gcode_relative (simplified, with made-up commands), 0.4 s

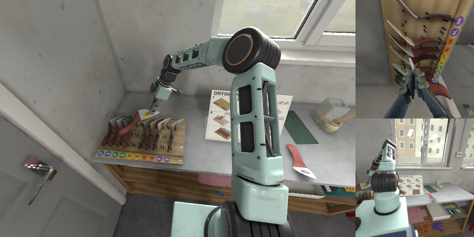R 528 337 201, -13 42 -90, -94 -34 -2, 3. Base. Head 6 49. Camera -2 143 762, 66 7 -75, 10 -99 0

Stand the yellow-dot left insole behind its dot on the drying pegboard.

G91 G1 X33.4 Y59.7 Z-49.9 A-4.5 B-4.5 C24.8 S0.0
